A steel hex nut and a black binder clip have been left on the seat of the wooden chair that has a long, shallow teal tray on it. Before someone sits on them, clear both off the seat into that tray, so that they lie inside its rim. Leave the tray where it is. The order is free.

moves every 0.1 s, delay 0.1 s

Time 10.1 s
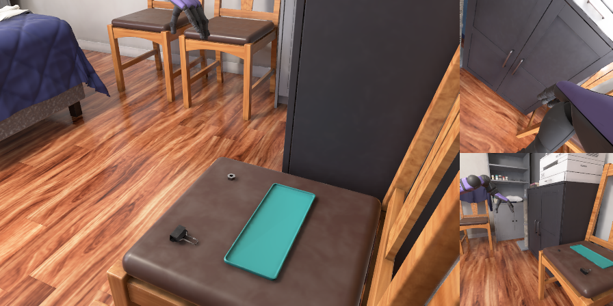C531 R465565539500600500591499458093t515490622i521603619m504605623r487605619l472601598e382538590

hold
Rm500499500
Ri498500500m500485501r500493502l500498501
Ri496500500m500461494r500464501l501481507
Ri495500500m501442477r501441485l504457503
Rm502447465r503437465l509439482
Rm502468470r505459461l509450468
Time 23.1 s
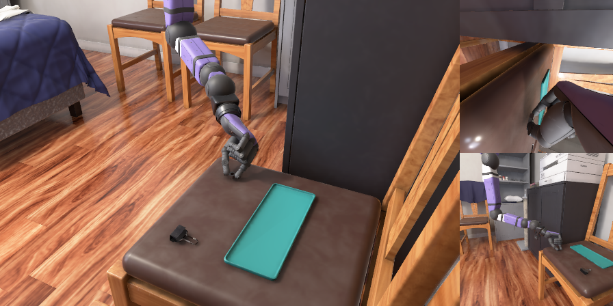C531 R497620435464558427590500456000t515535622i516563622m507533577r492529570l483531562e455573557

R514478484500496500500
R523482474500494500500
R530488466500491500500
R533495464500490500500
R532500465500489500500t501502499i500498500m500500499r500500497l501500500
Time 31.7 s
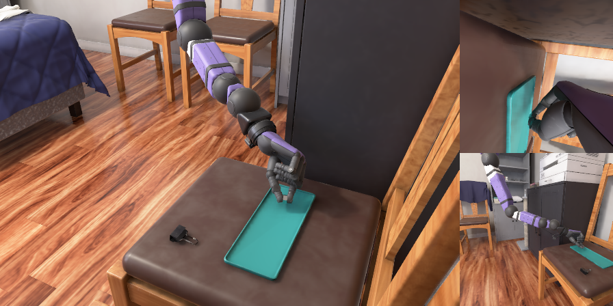C531 R523617406483557419598501480000t516543622i516560622m506535577r492529568l483531560e470565524

R501506500m500499499r499500500l501500502
R500503500m500499500
hold
hold
Rt500504499i501497500r500500499
R500500501t500501500i500499500r500500499l500500501
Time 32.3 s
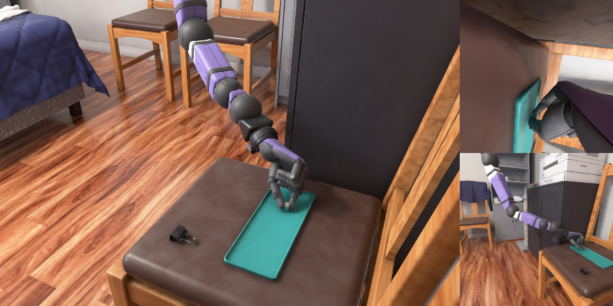C531 R524620406484557419598501480000t515543622i516561622m506534576r492529568l483530560e471565522

Rt500499500i500501500r500500499l500500499
Rt500498500i500502500r500500499l500500499
R500499500t500497499i500504500r499500500l501500500
R500498500t500496499i500505500r500500501
R500494501t499485500i499509500m500501504r500500503l500501505
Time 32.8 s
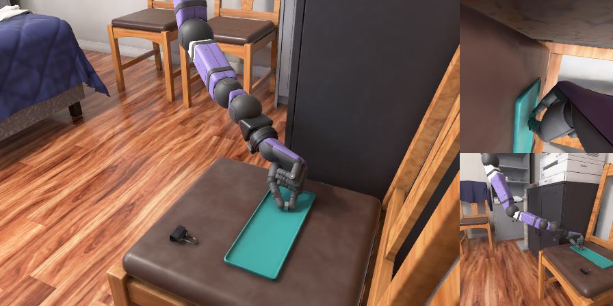C531 R524620406484557419598501480000t515540622i516563622m506534576r492529568l482530560e470565523

R500488501500500499500i499507500m500501506l500501506
R498479501500502496500t500489501i499504501m500501506r500501503l500501504
R494472499500506492500t500493500i499502500m500501506r500501503l500501502
R482471495500512483500t501491500i500506500r500501503l500501502
R469476491501517473500t500492500m500501503r499501503l500501503
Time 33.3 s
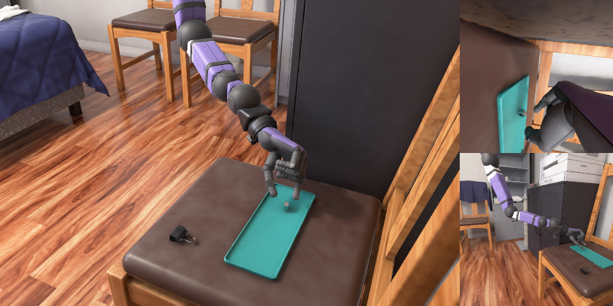C531 R523612406484558420597495477012t515526622i515571623m506535582r492530572l482531565e469566526

R461485488501519467500m500501502r499501503
R463494487501517465500m500501502r499501503l500501505
R467499488502514463500
R469500489504512462500r500500502
R471500490506509462500
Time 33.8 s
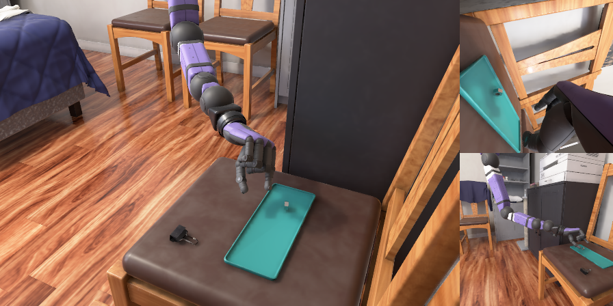C531 R507605401497566425570448451023t515518622i515577623m506536587r491532577l482532569e462568529

R474500491509507463500
R475500491513506464500
R476500491516506465500
R476499490520506467500
R475500489523506469500
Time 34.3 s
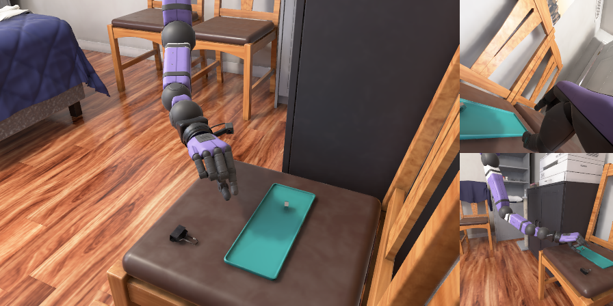C531 R494605397534570437519429432024t515518622i515577623m506536587r491531579l481533571e457567525

R473500488526508471500
R471502488528510474500
R467506488529514477500
R464511487528516480500
R467516488523516484500
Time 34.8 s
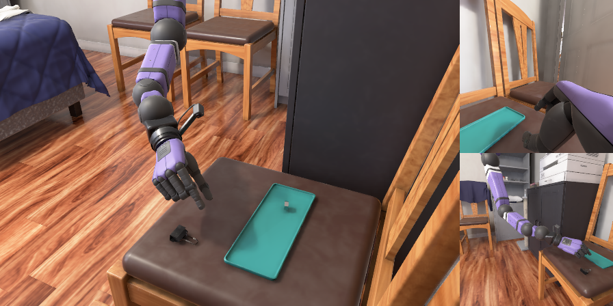C531 R480607391561569461477469408024t515518622i515577623m506536587r491531579l481533571e452563516

R472518489517513489500
R480518493511508494500
R486513495505504498500
R493507498
hold
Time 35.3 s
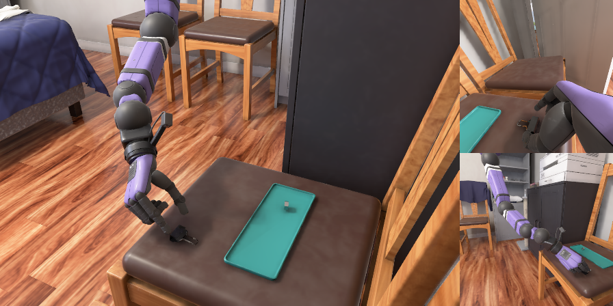C531 R467615387567567468457500410024t515518622i515577623m506536587r491531579l481533571e447558507

hold
hold
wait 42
R500501500
R501502499
R502503498
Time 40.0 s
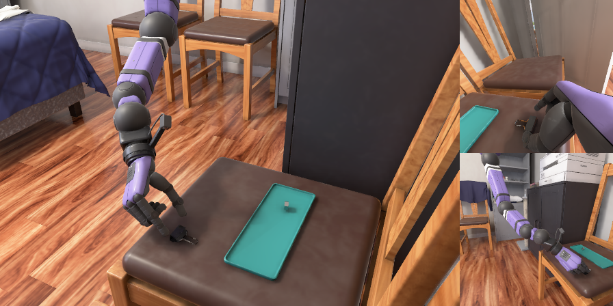C531 R467615387566567468456500410024t515518622i515577623m506536587r491531579l481533571e447557507

R503504497
R503504497
R503504498
R502504499
R501505499
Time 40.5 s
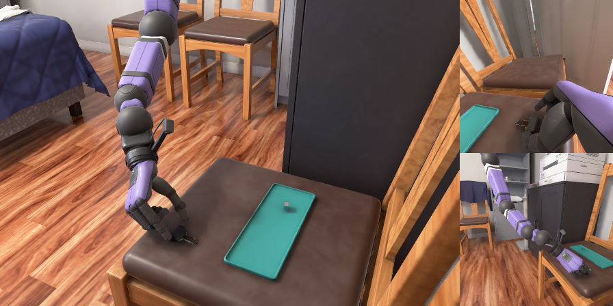C531 R468617386566567468457500410024t515518622i515577623m506536587r491531579l481533571e448556505

R500505499
R500505499
R500506500
R500505500
R500505500
